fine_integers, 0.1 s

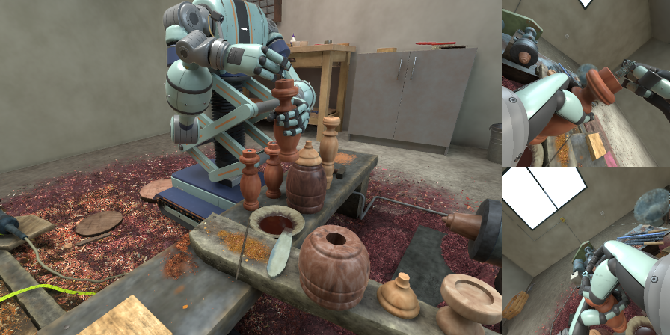R 481 -294 712, 45 81 -37, 88 -48 2, 2, tips 18 34 107, 19 58 108, 7 45 64, -10 43 57. L 475 -321 605, -13 -97 -19, -99 13 2, 9, tips 17 -35 125, 21 -61 125, 5 -56 120, -15 -75 123. Camera 796 -819 722, -58 72 -38, 78 62 -3
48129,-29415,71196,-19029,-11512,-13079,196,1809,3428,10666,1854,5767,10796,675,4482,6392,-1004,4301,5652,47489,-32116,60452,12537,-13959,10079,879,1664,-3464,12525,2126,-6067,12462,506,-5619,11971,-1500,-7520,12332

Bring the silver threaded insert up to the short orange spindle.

48201,-29254,70605,-19049,-11428,-13070,0,1823,3998,10344,1948,5210,10521,674,4520,6335,-1002,4340,5594,47465,-32098,60548,12559,-14000,10065,56,1338,-5793,11756,2155,-5613,12364,494,-5123,11710,-1410,-6776,12270
